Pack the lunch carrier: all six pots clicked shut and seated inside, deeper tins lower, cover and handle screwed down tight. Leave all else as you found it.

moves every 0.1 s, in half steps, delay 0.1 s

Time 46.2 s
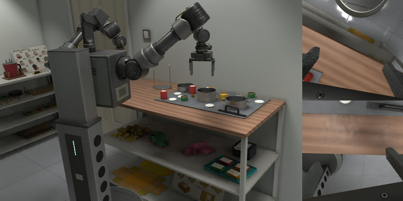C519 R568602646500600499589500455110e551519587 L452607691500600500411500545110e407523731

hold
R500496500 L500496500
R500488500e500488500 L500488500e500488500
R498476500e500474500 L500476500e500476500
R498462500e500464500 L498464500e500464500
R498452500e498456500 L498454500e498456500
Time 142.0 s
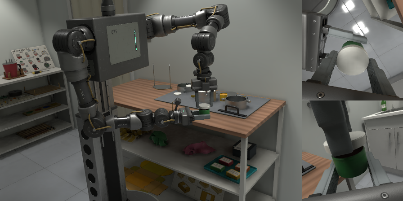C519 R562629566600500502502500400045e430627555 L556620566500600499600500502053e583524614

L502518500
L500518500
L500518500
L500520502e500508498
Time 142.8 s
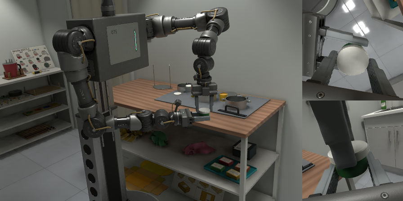C519 R561631566600502502502500400045e430627555 L556625566500600499600500502053e582527613

hold
hold
L500510502
L500500502
L500496502
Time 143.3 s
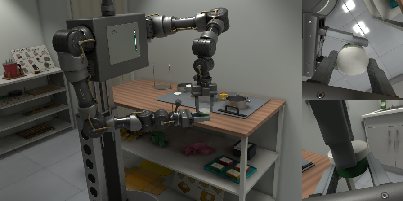C519 R561631566600501502502500400045e430627555 L556624566500600499600500502053e582526613

L500498502500500500511
L500500502
hold
hold
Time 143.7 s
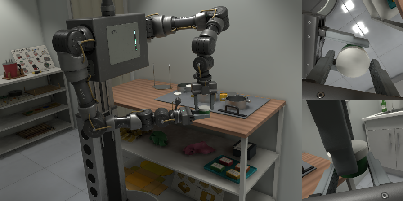C519 R562628567600500502502500400045e430627555 L557623566500600500600500502064e583526613

hold
L498496500
L498494500
L500494500
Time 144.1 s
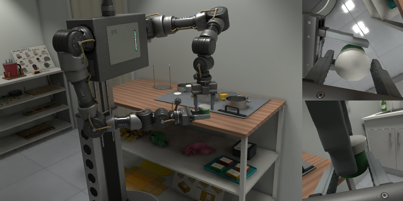C519 R562629566600500502502500400045e430627555 L556623566500600499600500502064e583525614

L500494500
L500494500
L500494500
L500494500
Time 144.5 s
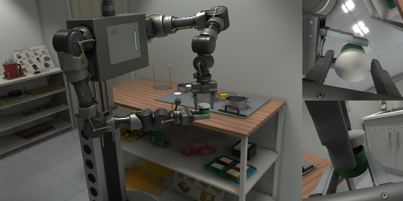C519 R562629566600500502502500400045e430627555 L557622566500600499600500502064e583524614

L500494500
L500494500
L500494500
hold
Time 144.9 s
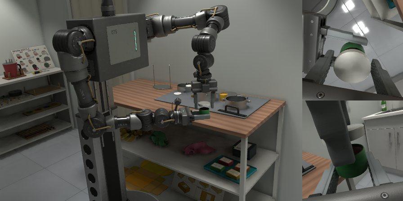C519 R562629566600500502502500400045e430627555 L557620566500600499600500502064e583523614

hold
hold
L498488500
L498478500
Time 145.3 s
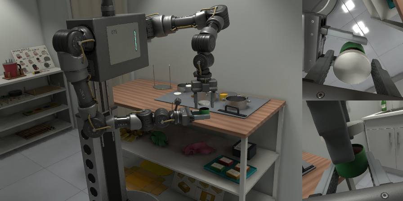C519 R562629566600500502502500400045e430627555 L556619566500600499600500502064e583523614

L498474500
L500480500
L500488500
hold
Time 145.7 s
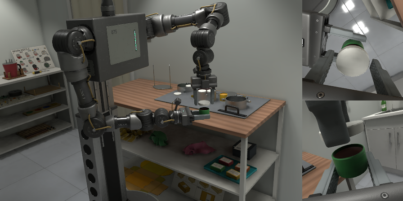C519 R561629566600500502502500400045e430627555 L556615566500600499600500502064e582520615

hold
L500500498500500500477
hold
L498500500
hold
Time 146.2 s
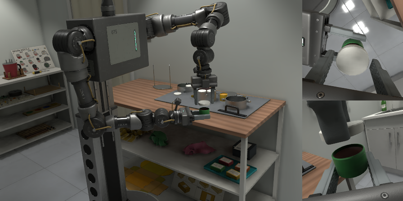C519 R562629566600500502502500400045e430627555 L556615566500600499600500502053e582520615

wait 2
L500498500
L500492500
L500484500
L498478500
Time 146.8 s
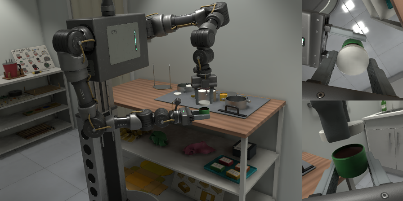C519 R562628566600500502502500400045e430627555 L556615566500600499600500502053e582519615

L498474500
L500474500
L500484502
L500490500
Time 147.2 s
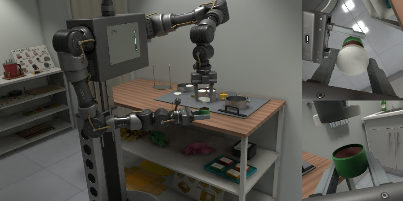C519 R561629566600500502502500400045e430627555 L556610566500600499600500502053e582516616

hold
hold
hold
hold
L499482506e498482504
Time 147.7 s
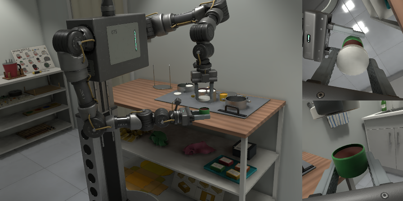C519 R562629566600500502502500400045e430627555 L556609566500600499600500502053e582516616

L503470514e501470516
L510486543
L519516576
L527538603
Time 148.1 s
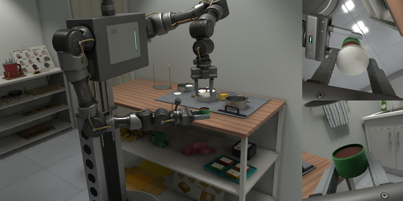C519 R561629566600500502502500400045e430627555 L558606572500600499600500502053e584513624

L532548613
L531552615502500500500e526534609
L529552617e518536612
L527550617e509536615
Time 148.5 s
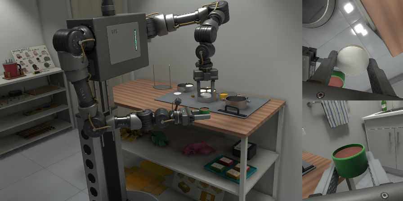C519 R562629567600500502502500400045e430627555 L564616595500600500600500502053e590521646

L527552617500502500500e501538623
L529552617
L531552619
L531550617
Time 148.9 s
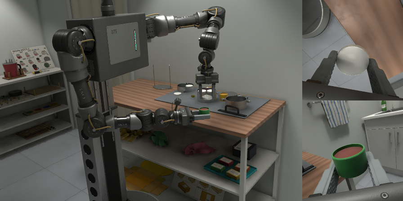C519 R562629566600500502502500400045e430627555 L570627619499600500600501500053e588529673

Re500500498 L529552615e458544629
L530550613
L529550617
L529550617500502498500
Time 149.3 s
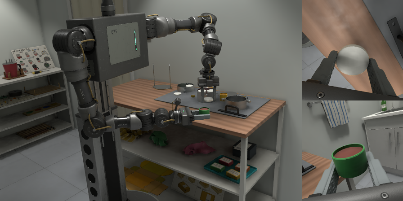C519 R562629566600500502502500400045e430627555 L576638643499600500600501501053e578537698

L529552615
L526546605
L524542593
L518542566
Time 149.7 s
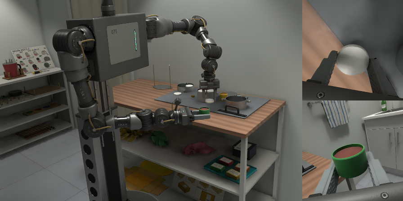C519 R562629567600500502502500400045e430627555 L582648666500600500600500500053e567540713

L510544539
L504538516
L502530504
L500520498
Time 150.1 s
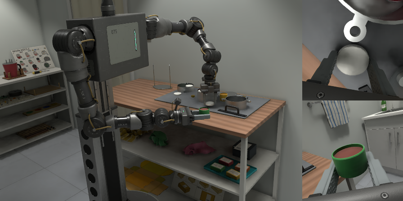C519 R562629566600500502502500400045e430627555 L584657674500600500600500500053e568542713

L498514500
hold
L500502500
hold
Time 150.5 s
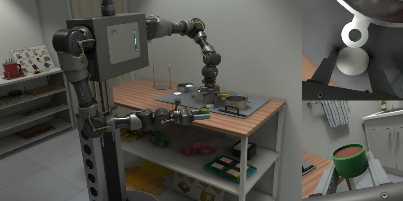C519 R561629566600500502502500400045e430627555 L584659674500600500600500500053e568543712

hold
L500502500500500500515
hold
hold
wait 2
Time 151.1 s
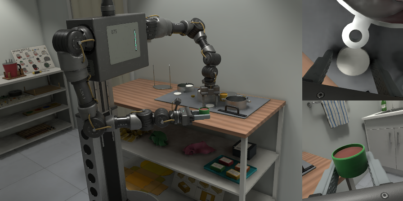C519 R561629566600500502502500400045e430627555 L584659674500600500600500500068e568543712

hold
L500492500
L500478500
L498466500
L498460500
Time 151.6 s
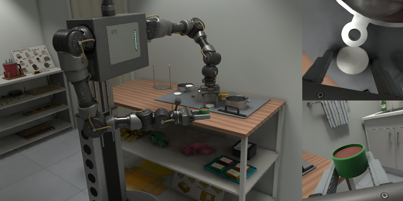C519 R562629566600500502502500400045e430627555 L584657674500600500600500500068e567541714

L493456507500502500500
L490450517
L481442534500504500500
L467436553500508500500
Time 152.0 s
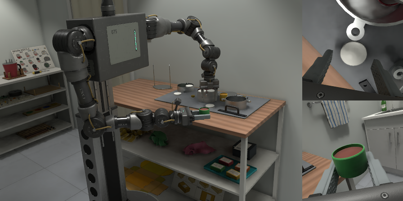C519 R562629566600500502502500400045e430627555 L583647676500600500600500499068e559538721

L453446576500510500500
L443472595500512500500
L436494607500512500500
L433502610502514500500e384490556
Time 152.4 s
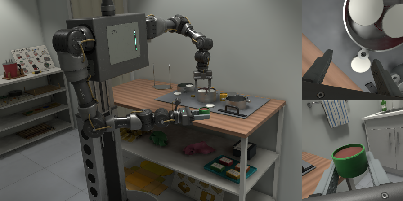C519 R561629566600500502502500400045e430627555 L573638693500600499600500491068e539535736

L433500610502514500500e383490547
L433500610500514500500e386486540
L434506608500514500500e399482527
L436518607500514500500e412490518
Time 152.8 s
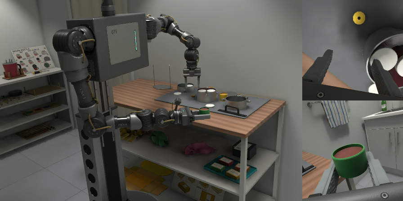C519 R562629566600500502502500400045e430627555 L559638716500600500598500481068e515532744

L440528603500512500500e422496513
L445534595500512500500e439502508
L450534586502512500500e457506504
L457530570502510500500
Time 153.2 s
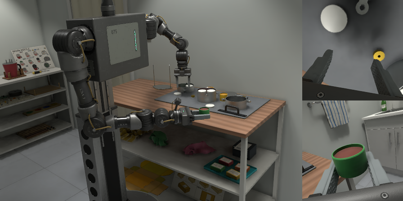C519 R562629566600500502502500400045e430627555 L547644737500600499596500472068e502532746

L469522549500506500500
L479514534500504500500
L488508519
hold
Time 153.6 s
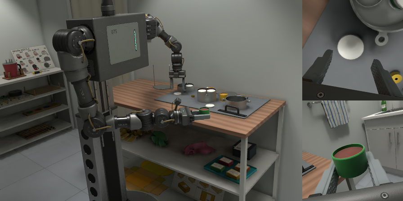C519 R562629566600500502502500400045e430627555 L541649747500600500595500468068e499533746

L500500502
hold
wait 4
L502500498
hold
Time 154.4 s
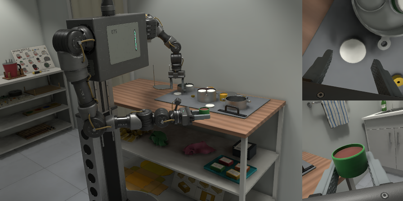C519 R562629566600500502502500400045e430627555 L540649747500600500595500468068e499533746

hold
hold
L498514500
L498530500
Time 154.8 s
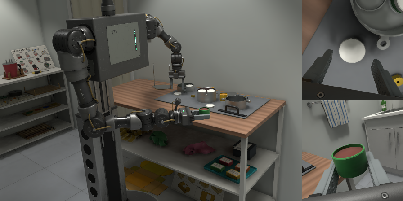C519 R562629566600500502502500400045e430627555 L541649747500600500595500468068e500534746

L500538502
L500536500
L500530500
L498522500
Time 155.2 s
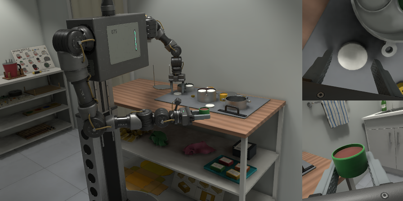C519 R562629567600500502502500400045e430627555 L541657747500600500595500468068e502539746

hold
L500502498500500498473
hold
L500500500
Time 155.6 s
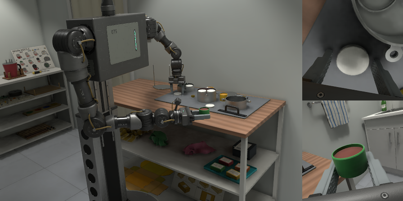C519 R562629566600500502502500400045e430627555 L540659747500600500595500468068e502540746

hold
hold
hold
L500496500
L500480500
